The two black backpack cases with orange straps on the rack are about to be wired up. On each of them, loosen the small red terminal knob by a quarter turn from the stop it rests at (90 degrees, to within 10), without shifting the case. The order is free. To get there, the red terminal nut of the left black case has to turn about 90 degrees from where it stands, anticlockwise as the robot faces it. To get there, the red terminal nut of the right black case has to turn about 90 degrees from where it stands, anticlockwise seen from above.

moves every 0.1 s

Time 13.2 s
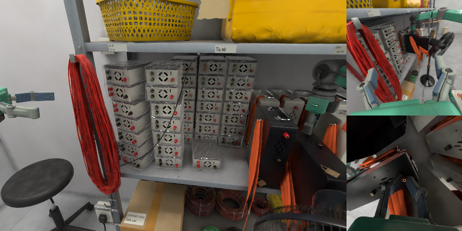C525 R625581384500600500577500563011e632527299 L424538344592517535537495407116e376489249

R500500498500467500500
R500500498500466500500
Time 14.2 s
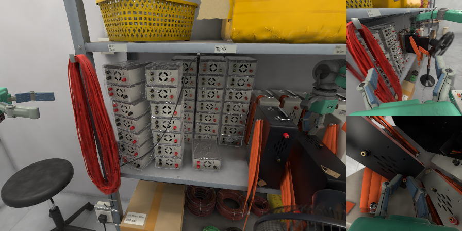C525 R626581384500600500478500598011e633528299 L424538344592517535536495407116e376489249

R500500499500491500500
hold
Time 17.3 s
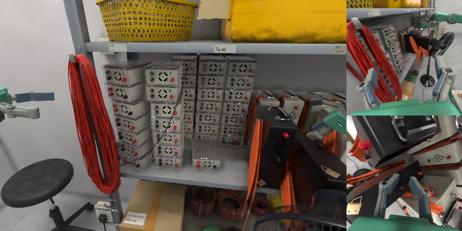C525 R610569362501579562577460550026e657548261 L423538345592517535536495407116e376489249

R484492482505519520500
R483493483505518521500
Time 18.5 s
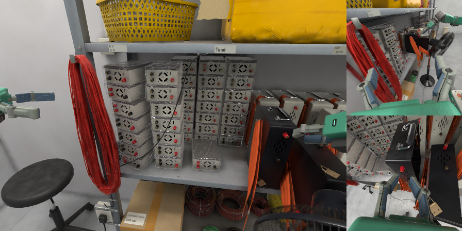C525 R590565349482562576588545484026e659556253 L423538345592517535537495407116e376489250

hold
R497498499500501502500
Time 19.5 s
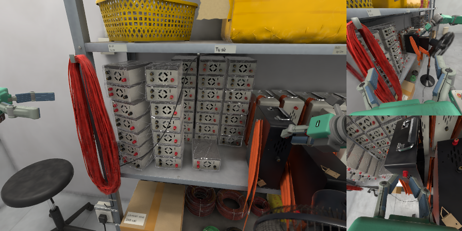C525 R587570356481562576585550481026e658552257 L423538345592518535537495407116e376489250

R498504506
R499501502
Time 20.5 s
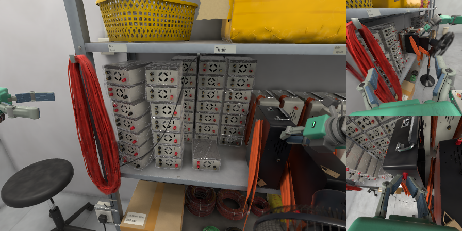C525 R586571357480561576585550482011e658551258 L423538345592517535537495407116e376489250

hold
hold
R499497498499500493500
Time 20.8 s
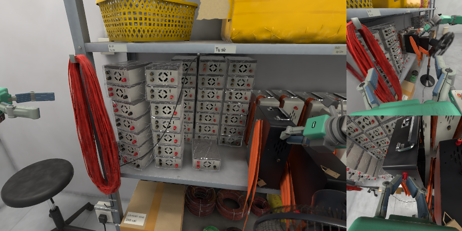C525 R586571357480562576585550482011e658551258 L423538345592517535537495407116e376489250

R499497498498500487500
R499497499497500482500
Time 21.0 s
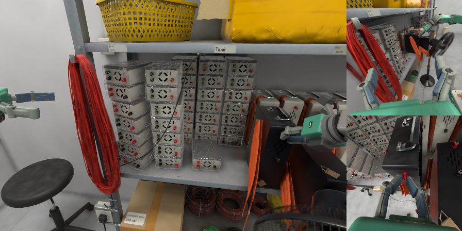C525 R586571357487565575590540481011e657549261 L423538345592518535537495407116e376489249

R499497499497500481500
R499497499496500481500
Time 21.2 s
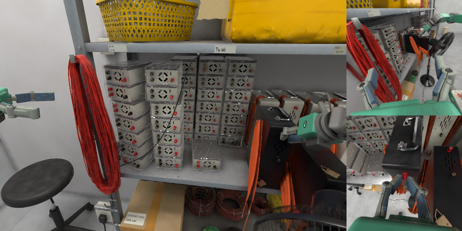C525 R586571357496568573594527480011e656545266 L423538345592517535537495407116e376489249

R499498499496500481500
R499498499496500481500
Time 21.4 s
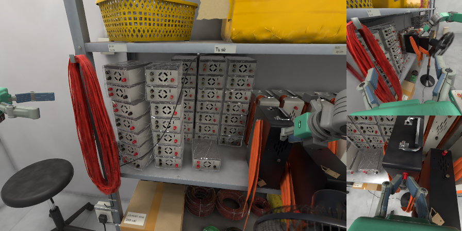C525 R586571357506570571597513479011e654540270 L423538345592517535537495407116e376489249

R499498499496500481500
R499498499496500481500
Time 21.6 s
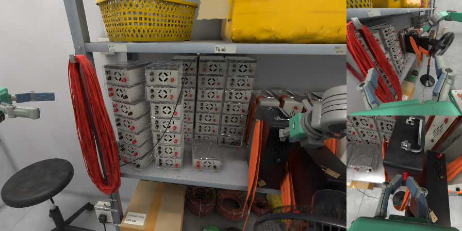C525 R586571357516571569598499479011e651536275 L423538345592517535537495407116e376489249

R499498499496500481500
R499498499496500481500
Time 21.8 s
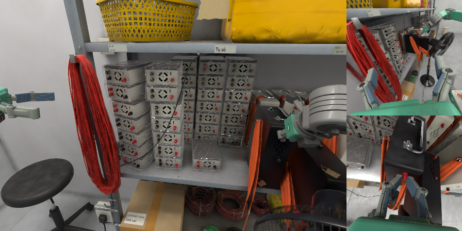C525 R586571357525570567597485479011e648532280 L424538345592517535537495407116e376489249

R499498499496500481500
R499498499497500481500
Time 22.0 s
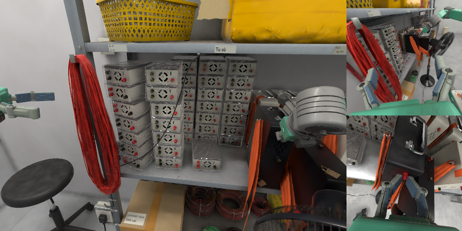C525 R586571357535568565594471480011e644528284 L424538345592517535537495407116e376489249

R499499499497500482500
R499499499496500482500e478488522
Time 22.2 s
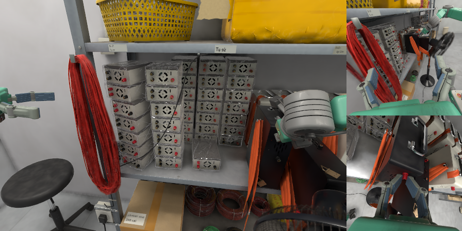C525 R586571357544564563589459481011e641524289 L424538345592517535537495407116e376489249

R499499499496500481500
R499499499496500481500
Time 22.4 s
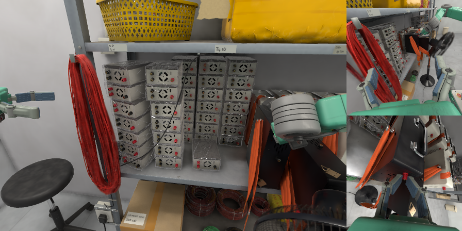C525 R586571357552559561582446482011e636522293 L424538345592517535537495407116e376489249

R499499499496500482500e474483519
R499499499496500482500e472478517
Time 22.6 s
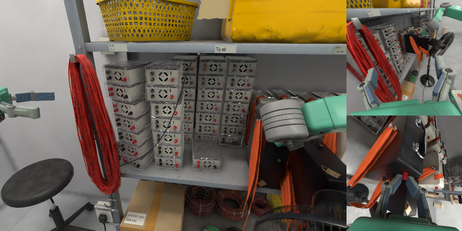C525 R586571357560554559574435483011e632519297 L424538345592517535537495407116e376489249

R499499499496500481500e469475516
R499499499496499481500e467476515
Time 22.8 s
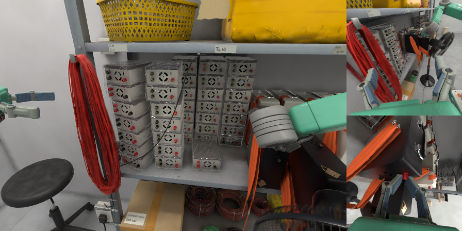C525 R586571357567547558565425485011e625513300 L424538345592517535537495407116e376489249

R499499499496499482500e466476513
R499499499496500484500e466479512
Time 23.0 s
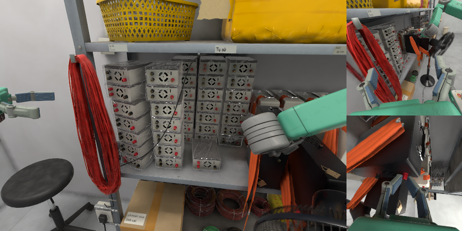C525 R586571357572539557554417488011e619508303 L424538345592517535537495407116e376489249

R500499499497500487500e469482509
R500499499498500493500
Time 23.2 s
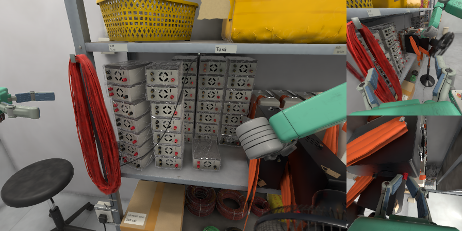C525 R586571357576534556547412489011e612504304 L424538345592517535537495407116e376489249

hold
hold
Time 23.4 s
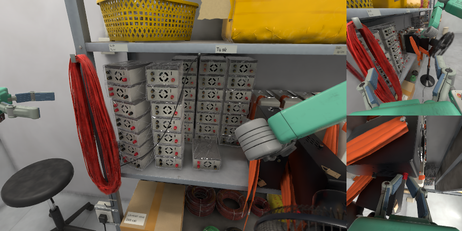C525 R586571357576534556547412489011e611503305 L424538344592517535537495407116e376489249

hold
hold
R501500499
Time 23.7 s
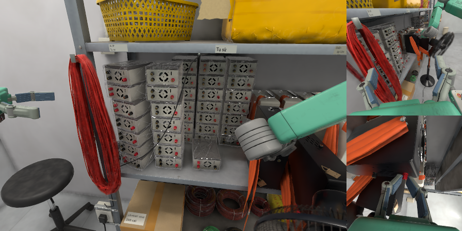C525 R586571357576534556547412489011e611504305 L424538344592517535536495407116e376489249

R501500500
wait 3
R501499499500500500500
hold
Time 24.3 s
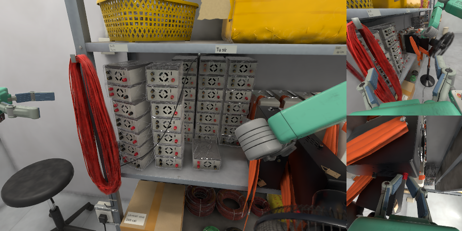C525 R586571357576534556547412489011e611504305 L424538345592517535537495407116e376489249

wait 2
R501499499500500500514
hold
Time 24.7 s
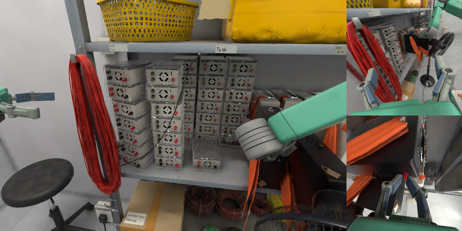C525 R586571357576534556547412489011e611504305 L424538344592517535536495407116e376489249

hold
hold
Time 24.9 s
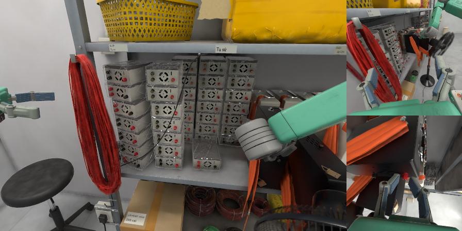C525 R586571357576534556547412490026e611504305 L424538344592517535536495407116e376489249

hold
hold
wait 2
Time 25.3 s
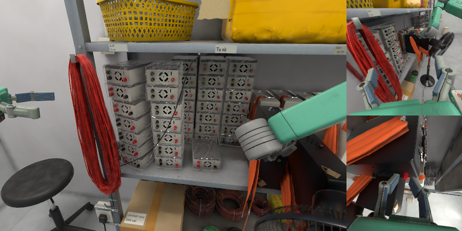C525 R586571357576534556547412490026e611504305 L424538344592517535536495407116e376489249

R494496495e489492501
R487493489e479483500
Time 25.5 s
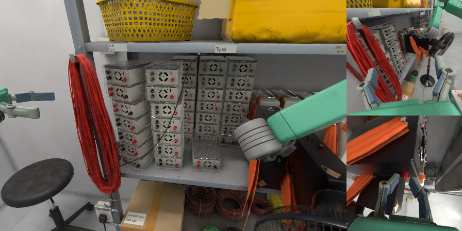C525 R585570356576534556547412490026e610502304 L424538344592517535537495407116e376489249

R478488482e468474498
R472484477500500500514e460468495
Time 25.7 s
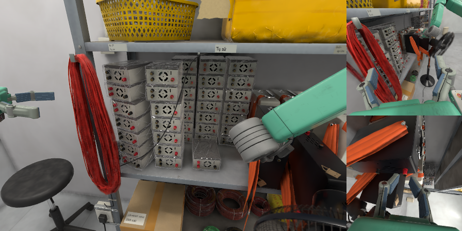C525 R580568352576534556547412490026e604497304 L424538344592517535536495407116e376489249

R468480473e452461488
R469478472500500500532e449459481
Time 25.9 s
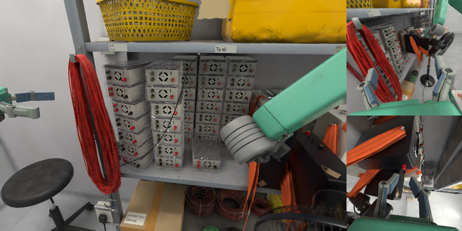C525 R573564347576533556547412490035e594489302 L424538344592517535536495407116e376489249

R475481475e457466480
R482485482e468476483
